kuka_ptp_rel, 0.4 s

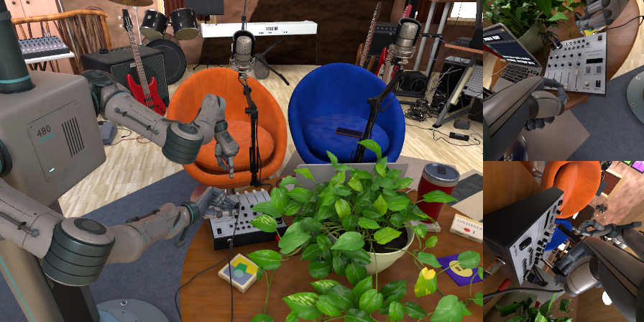R joints 75 7 58 95 -56 45 -147, 452 236 136, 88 41 -24, -42 91 -1, 8, tips 15 35 122, 23 59 122, 7 56 123, -8 29 64, -17 31 56. L joints 72 -14 -81 115 -96 125 18, 328 454 130, -28 0 -96, -91 30 27, 0, tips 32 -78 95, 29 -110 116, 6 -29 74, -8 -26 69, -19 -29 64. Torso joints 718. Camera 718 -512 797, -26 81 -53, 95 31 0

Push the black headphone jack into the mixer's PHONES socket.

R: GRIP(0.0)
